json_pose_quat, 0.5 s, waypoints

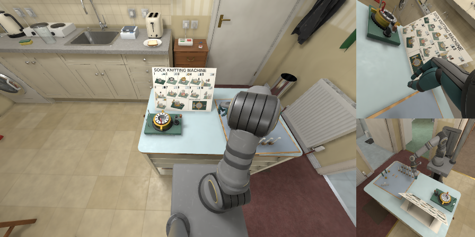R 454 -87 140, 1 2 -100, 75 66 2, 1, tips 12 29 105, 13 49 106, 6 37 62. Base. Camera 12 160 697, 58 1 -81, 2 -100 0
{"arm": {"position": [0.454, -0.087, 0.140], "rotation": [0.002, 0.411, 0.911, 0.011], "gripper": 0.001, "thumb": [0.012, 0.029, 0.105], "index": [0.013, 0.049, 0.106], "middle": [0.006, 0.037, 0.062]}, "base": [0.000, 0.000, 0.000]}

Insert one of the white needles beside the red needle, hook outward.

{"arm": {"position": [0.425, -0.304, 0.132], "rotation": [0.003, 0.608, 0.794, 0.002]}}
